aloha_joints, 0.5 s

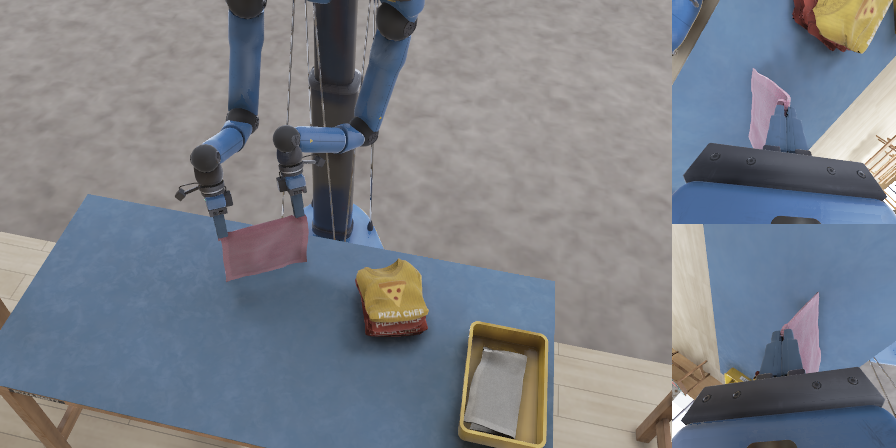R joints -1 17 102 12 -97 -116, 600 -156 266, 36 22 -91, -77 -47 -42, 4. L joints -37 10 111 -25 -110 -33, 474 33 266, 36 23 -91, 77 47 42, 4. Torso joints 798. Base. Camera 1659 400 1691, -63 -14 -77, -23 97 1
[-0.639, 0.181, 1.945, -0.434, -1.925, -0.574, 0.04, -0.024, 0.305, 1.773, 0.215, -1.694, -2.029, 0.04, 0.798, 0.000, 0.000, 0.000]

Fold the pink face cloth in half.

[-0.868, 0.164, 1.909, -0.566, -2.008, -0.258, 0.04, 0.081, 0.201, 1.864, 0.345, -1.690, -2.248, 0.03, 0.798, 0.000, 0.000, 0.000]
